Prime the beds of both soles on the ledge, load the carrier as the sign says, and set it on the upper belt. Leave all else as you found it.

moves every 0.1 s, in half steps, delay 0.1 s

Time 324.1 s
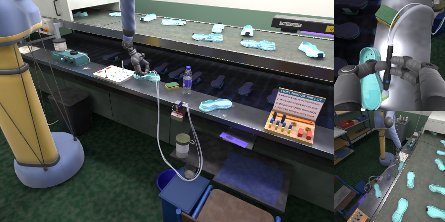C534 R465681655550587494454521414006t500484658i515512659m485512660e443506613

R531504451505516516500
R544508431505524523500e495478475
R553510419509528530500
R555510416511530531500
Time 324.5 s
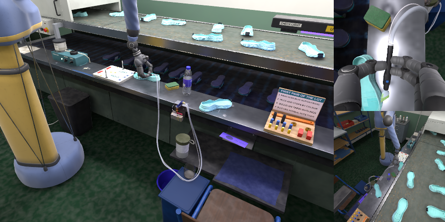C534 R471683646539592492442517420006t500484658i515512659m485512660e442501610

R557510412509530530500
R557512412509530530500i500485491m500486492
R555518419509528530500
R548526428508526527500
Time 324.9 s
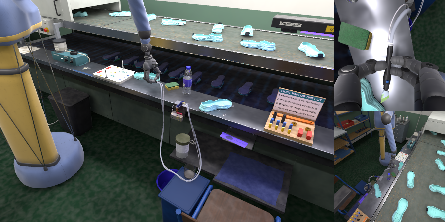C534 R483687628516598493423508436006t500484658i515512659m485512660e441498607

R528544452505516516500
R510554478502508505500
R497554496
R498542499500500500500
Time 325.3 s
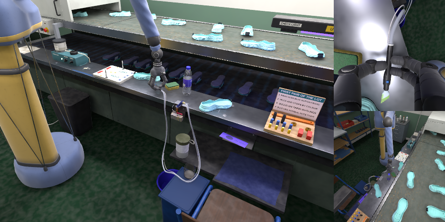C534 R489696617502600496415500447006t500484658i515512659m485512660e443507612

R498526499
R496514498
R496504498
hold
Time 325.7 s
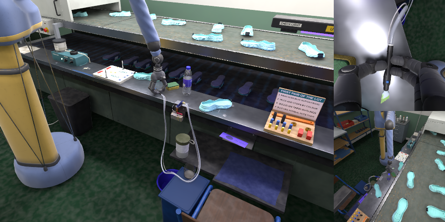C534 R489703617502600496415499447006t500484658i515512659m485512660e443514615

hold
hold
R498496499
hold
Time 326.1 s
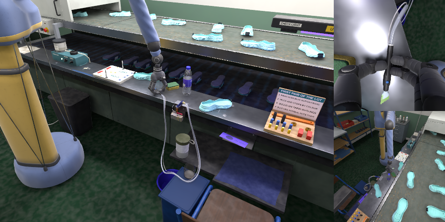C534 R489703617502600496415500447006t500484658i515512659m485512660e443514615

hold
hold
R498496499
hold
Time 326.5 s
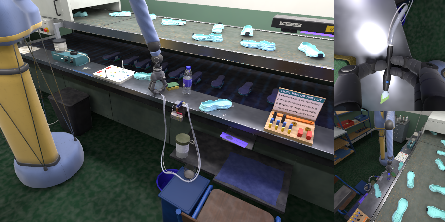C534 R489703617502600496415500447006t500484658i515512659m485512660e443514615

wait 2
Rt500517489i500486492
Rt500508496i500493497m500493497
Rt500499500i500499500m500499500
Rt500498500i500501500m500501500
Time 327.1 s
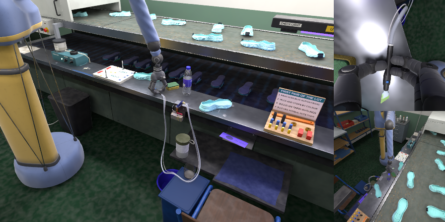C534 R490703617502600496415500447006t500483658i515512659m485512660e443513615

Rt500498499i500503499m500503499
Rt500497499i500504499m500504499
Rt500492501i500510500m500511500
Rt500484500i500517500m500518500
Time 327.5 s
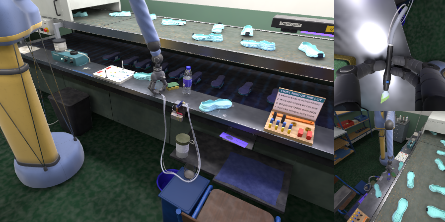C534 R489703617502600496415500447012t500480658i515515659m485515660e443514615

Rt500483506i500523510m500523509
Rt500480515i500520516m500520516
Rt500468518i500525516m500528518
Rt500469514i500525513m500529514
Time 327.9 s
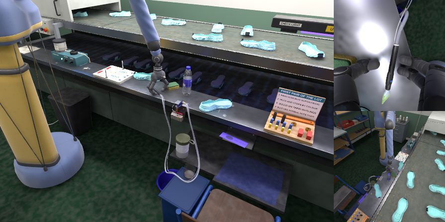C534 R490701617502600496415500447047t500464664i515534666m485532665e443512615

Rt500472507i500523507m500529508
Ri500518503m500527504
Rt500486499i500513501m500525502
Rt500487499i500503500m500511501
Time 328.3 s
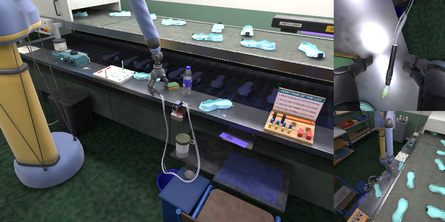C534 R490698617502600497415500447090t500440677i515556679m485549678e443511614

Rt500501500i500499499m500506500
Rt500507501i500498499m500505500
Rt500505501m500505501
Rt500518500i500490500m500497501
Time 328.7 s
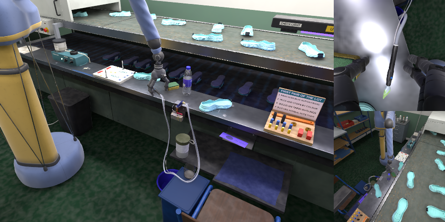C534 R490699617501600497415499447097t500435676i515559678m485550677e443511614

Rt500526499i500483500m500490501
Rt500521500i500487500m500494501
R490526501t500514501i500491501m500497502
R492516502t500506501i500497501m500500502
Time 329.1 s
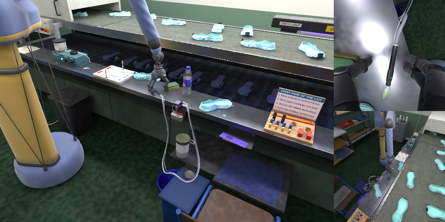C534 R490699617502600497415500447084t500445676i515552677m485549676e443511614

R492500502t500504501i500499501m500502502
R491480504t500502500i500500501m500503501
R488454509498498499500t500499500i500502500m500504501
R486438526498492499500t500496500i500503500m500504500
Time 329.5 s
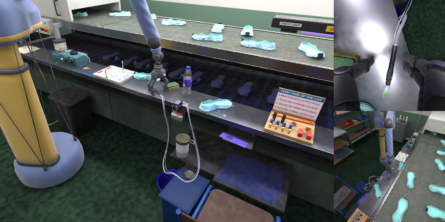C534 R490698617501600496415499447080t500448676i515551678m485550678e443509613

R481440547500484500500t500495500i500504500m500504500
R475458566502478501500t500497500
R475472575502476501500
R476482578501474503500
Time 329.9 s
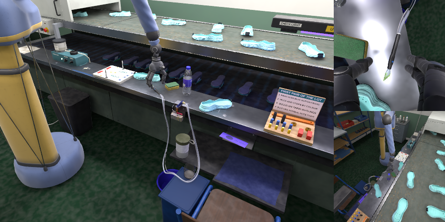C534 R486686627502600497421500439089t500444676i515555678m485555678e442499608

R475484580501474503500
R473482579502474501500
R472480581502476501500
R473480579502476501500
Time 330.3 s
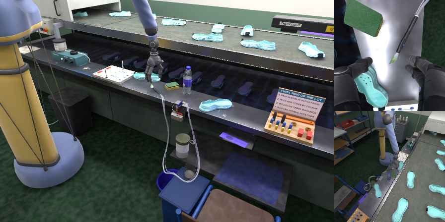C534 R482683644502600498434499425089t500444676i515555678m485555678e442499609

R472482581502474501500
R474482577502474501500
R476482578502476501500
R477482572502478501500
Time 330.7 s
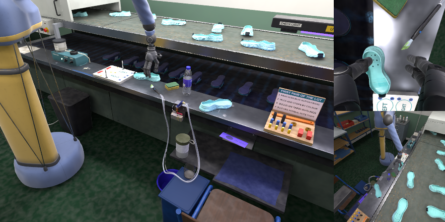C534 R476680661501600499449500414089t500444676i515555678m485555678e442500611

R475486566502478501500
R480496553502482501500
R484510542500486500500
R489518528500490500500
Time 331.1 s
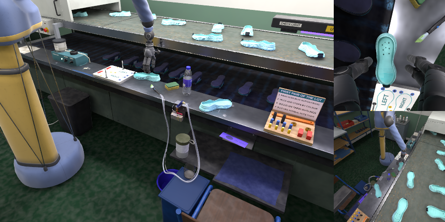C534 R472678675501600500463500407089t500444676i515555678m485555678e443504614

R492524514
R498520504
R498512499
R496504498
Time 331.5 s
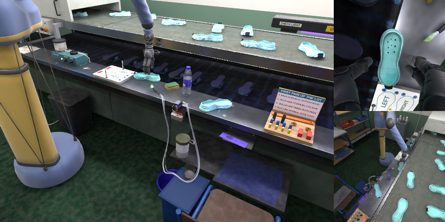C534 R471682679500600499467500405089t500444676i515555678m485555678e443509618

hold
hold
hold
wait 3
R497506496
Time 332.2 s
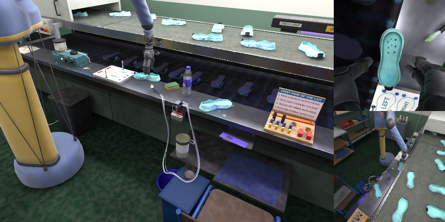C534 R471683679501600500467500405089t500444676i515555678m485555678e443509618

R497516496
R495532497500504500500
R496544498
R495546497502504501500
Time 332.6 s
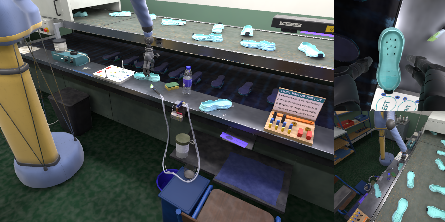C534 R471689679500600500466500406089t500444676i515555678m485555678e444512620

R496536495
R496522498501502498500
R496512500501502498500
hold
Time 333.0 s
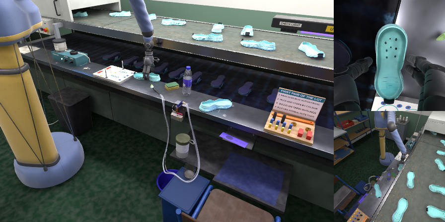C534 R470696679500600500464500407089t500444676i515555678m485555678e444518623

hold
hold
Rt500509500i500492500m500491500
Rt500512494i500488495m500488495
Rt500512492i500488493m500488493
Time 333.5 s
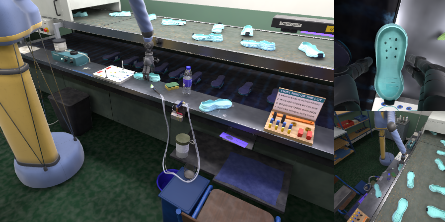C534 R470697679500600500464500407086t500445676i515554678m485554678e444518623

Rt500508491i500490490m500494495
Rt500503500i500499501m500499501
Rt500506502i500498503m500497502
Rt500509502i500495504m500494502
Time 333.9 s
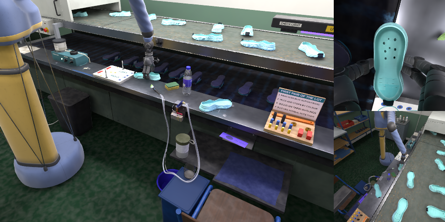C534 R470697679500600500464500407068t500454669i515544671m485545673e444518623

Rt500509500i500493501m500492500
R497492496i500492499m500492499
R497482496t500508498
R498466499m500493498
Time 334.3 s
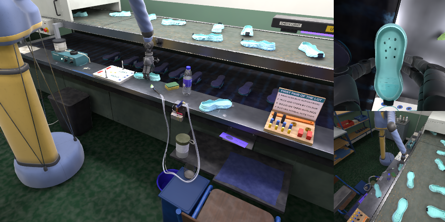C534 R470696679500600500464500407065t500456672i515543675m485543675e444518623

R498446499500502500500i500495499
R493442483499510502500
R487454457499524502500e500468470
R485482448500528500500
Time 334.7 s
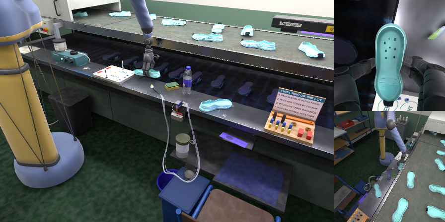C534 R470687677500600500461500408063t500457672i515542675m485542674e444511619

R487508457500524500500
R489524469499514502500
R494522490499506502500
R497512496
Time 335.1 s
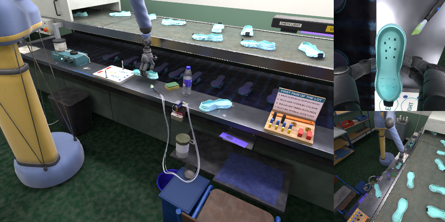C534 R468688669500600500447500415062t500457672i515542674m485542674e443508616

hold
hold
hold
hold
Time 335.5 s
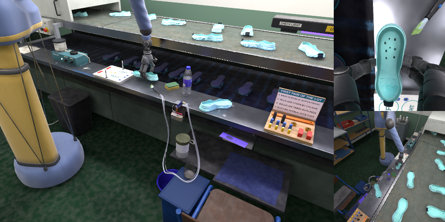C534 R468690668500600500446499416061t500458671i515542674m485542674e443510616

Ri500495499
hold
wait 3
R498494499
hold
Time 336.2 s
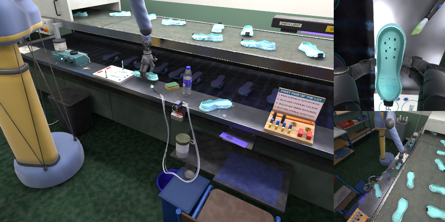C534 R468690669500600500446499416060t500458671i515541674m485541674e443510617

hold
hold
R500506500501500498500
R500518500501498498500
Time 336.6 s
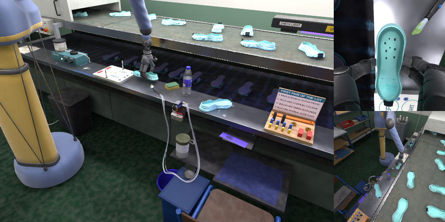C534 R468690669500600500446500416060t500458671i515541674m485541674e443510617

R498528499
R497530501
R492520502
R489506503
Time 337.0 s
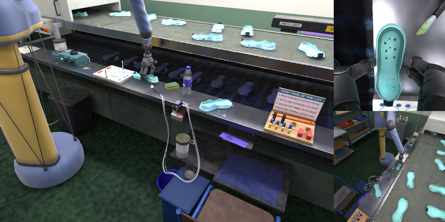C534 R468697669500600500447500415060t500458671i515541674m485541674e444514619

hold
hold
R496498498
R498498499
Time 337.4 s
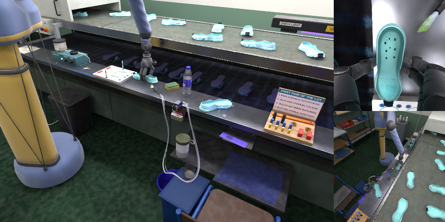C534 R467697670500600500447500415060t500458671i515541674m485541674e444515620

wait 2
Rt500503499i500498499m500498499
Rt500499500i500499500m500499500
Rt500498503i500501503m500501503
Rt500497505i500503504m500503504
